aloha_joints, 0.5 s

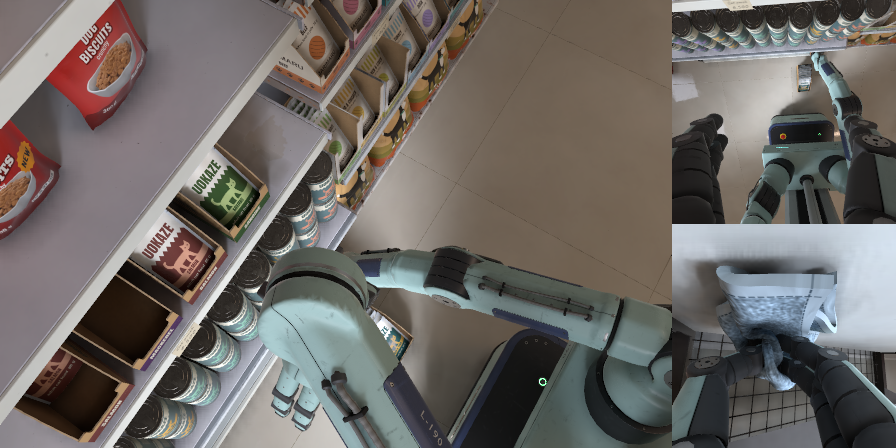R joints -5 104 -22 48 -16 -40 -64, 879 -30 106, 81 38 -45, -42 91 0, 0, tips 0 -25 174, 15 -5 175, -15 -5 175. L joints -38 24 -10 58 -66 137 63, 522 106 866, 0 0 -100, 0 -100 0, 152, tips 0 92 177, 15 -91 178, -15 -91 178. Torso joints 26. Camera 427 171 1660, 22 -25 -94, -84 -54 -5
[-0.658, 0.422, -0.174, 1.012, -1.150, 2.389, 1.106, 1.00, 0.000, 0.092, 0.177, 0.015, -0.091, 0.178, -0.015, -0.091, 0.178, -0.080, 1.814, -0.378, 0.830, -0.278, -0.697, -1.110, 0.00, 0.000, -0.025, 0.174, 0.015, -0.005, 0.175, -0.015, -0.005, 0.175, 0.026]

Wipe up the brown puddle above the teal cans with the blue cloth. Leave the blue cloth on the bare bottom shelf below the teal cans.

[-0.657, 0.423, -0.174, 1.012, -1.151, 2.391, 1.105, 1.00, 0.000, 0.092, 0.177, 0.015, -0.091, 0.178, -0.015, -0.091, 0.178, -0.078, 1.816, -0.379, 0.818, -0.289, -0.689, -1.102, 0.00, 0.000, -0.012, 0.169, 0.015, -0.013, 0.170, -0.015, -0.013, 0.170, 0.027]
